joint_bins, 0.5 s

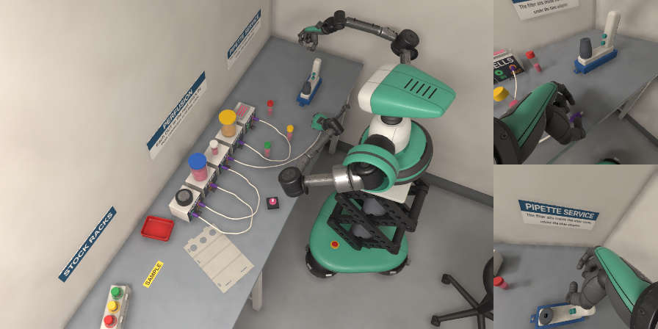R joints 103 80 -72 108 78 -72 61, 549 -344 263, 15 34 -93, 91 -42 0, 16, tips 17 25 106, 17 69 107, 7 43 74, -10 40 66, -22 39 59. L joints 74 23 -92 127 25 -71 103, 335 -141 37, -11 -45 -89, -97 25 0, 16, tips 17 -25 107, 17 -69 108, 6 -44 74, -10 -40 66, -21 -39 60. Torso joints 215. Base. Camera 38 1123 1594, 28 -48 -83, -88 -47 -3

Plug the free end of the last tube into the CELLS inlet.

128 128 128 128 128 128 128 43 128 128 128 128 128 128 128 128 128 128 128 128 128 128 128 112 115 117 120 94 94 170 17 129 122 128 129 135 128 128 128 128 128 128 128 128 128 128 128 128 128 128
